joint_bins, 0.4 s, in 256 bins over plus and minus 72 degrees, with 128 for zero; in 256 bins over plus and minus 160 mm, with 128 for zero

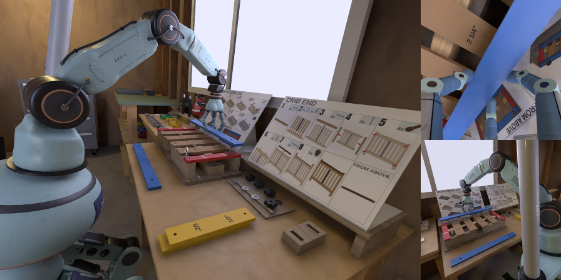R joints -22 34 73 -5 63 23, 537 221 128, 0 0 -100, 100 1 0, 54, tips 0 -38 147, 29 17 146, -29 17 146. Torso joints 158. Base. Camera 88 -610 340, 45 85 -28, 89 -45 8

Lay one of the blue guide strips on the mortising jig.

128 130 127 128 127 129 70 128 128 128 128 128 128 128 128 128 128 128 128 128
